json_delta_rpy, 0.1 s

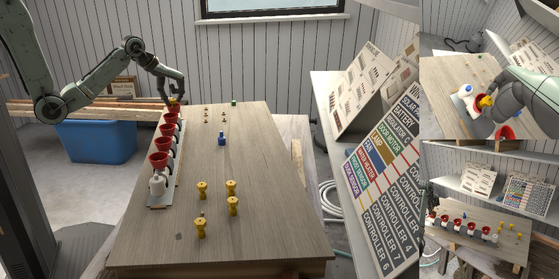R 522 123 853, 2 1 -100, 98 19 2, 16, tips 16 32 148, 25 80 149, 8 54 84, -13 50 75. Base. Camera 396 -1098 1264, 19 88 -44, 97 -24 -7

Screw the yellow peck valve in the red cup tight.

{"arm": {"grip": 0.05, "thumb": {"thumb_x": -3.8, "thumb_y": 2.8, "thumb_z": 0.1}, "index": {"index_x": 3.7, "index_y": -3.7, "index_z": 0.2}}}
